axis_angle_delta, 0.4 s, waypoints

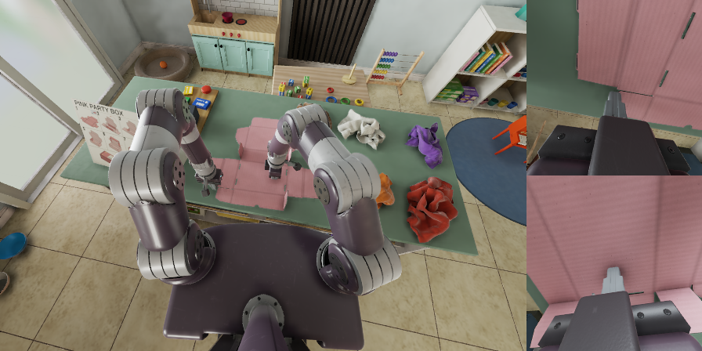R 441 -26 15, 0 0 -100, 100 -6 0, 0. L 372 235 33, 1 0 -100, -8 -100 0, 0. Base. Head 3 62. Camera 2 4 842, 47 2 -88, 5 -100 0

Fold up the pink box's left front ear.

right position: 0.0 0.1 -1.0; rotation: 0.76 0.36 -0.54 0.3
left position: -1.7 1.4 -1.9; rotation: 0.26 0.68 0.68 0.7; gripper: 0.0
base: 0.0 0.0 0.0
head: -0.2 0.0
